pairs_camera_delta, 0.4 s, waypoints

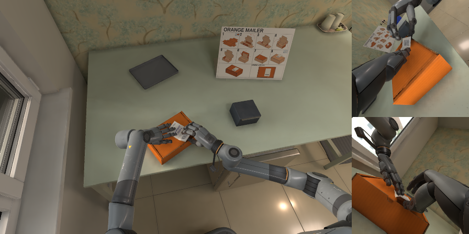R 54 87 940, -62 -3 79, -48 -78 -40, 31, tips 17 23 123, 26 71 125, 6 71 125, -15 71 121. L -96 122 977, -3 36 93, -86 46 -21, 28, tips 58 -103 74, 33 -143 96, 6 -153 101, -22 -144 97. Base. Camera 1938, 2 -55 -84

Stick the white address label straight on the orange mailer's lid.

R: position x=-2 y=-10 z=+5 rotation rx=+0.1 ry=-1.0 rz=-1.6 grip=-1 thumb thumb_x=+0 thumb_y=+0 thumb_z=+0 index index_x=+0 index_y=-1 index_z=-1 middle middle_x=+0 middle_y=+0 middle_z=+0 ring ring_x=+0 ring_y=+0 ring_z=+0 | L: position x=-1 y=+1 z=+1 rotation rx=-0.4 ry=-0.4 rz=+0.6 grip=-1 thumb thumb_x=+0 thumb_y=+0 thumb_z=+0 index index_x=+0 index_y=+1 index_z=+1 middle middle_x=+0 middle_y=+0 middle_z=+1 | base forward=+0 left=+0 turn_left=+0.0
